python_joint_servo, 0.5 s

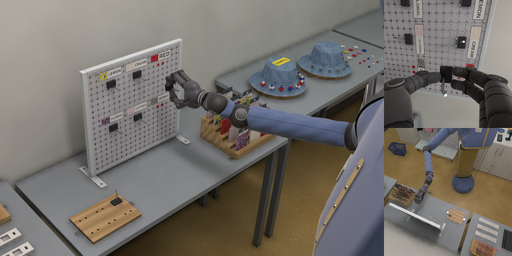R joints -4 49 0 103 17 -35 45, 831 -740 1146, 89 -44 -14, 12 -6 99, 20, tips 0 -26 159, 15 17 161, -15 17 161. Torso joints 915. Base. Camera 221 834 2076, 26 -79 -56, -94 -34 5
arm.servo_j([-0.072, 0.863, -0.001, 1.797, 0.293, -0.607, 0.783])
arm.gripper.move(0.020)
arm.move_thumb(0.000, -0.026, 0.159)
arm.move_index(0.015, 0.017, 0.161)
arm.move_middle(-0.015, 0.017, 0.161)
torso.move(0.915)
base.move(0.000, 0.000, 0.000)

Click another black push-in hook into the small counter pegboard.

arm.servo_j([0.012, 0.878, -0.002, 1.635, 0.308, -0.424, 0.797])
arm.gripper.move(0.005)
arm.move_thumb(0.000, -0.022, 0.158)
arm.move_index(0.015, 0.015, 0.160)
arm.move_middle(-0.015, 0.013, 0.159)
